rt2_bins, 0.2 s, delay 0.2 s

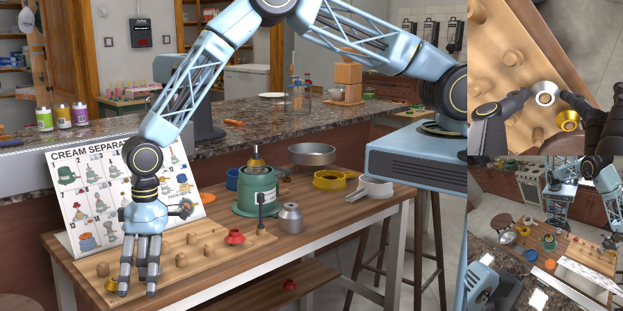R 524 603 26, -2 3 -100, -64 77 3, 57, tips 0 -42 176, 30 123 158, 0 39 178, -30 125 157. Base. Camera -263 1158 573, 65 -71 -28, -74 -67 -3

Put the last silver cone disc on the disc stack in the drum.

0 128 127 139 128 128 128 189 128 128 128 128 125 130 128 127 128 128 126 130 128 128 128
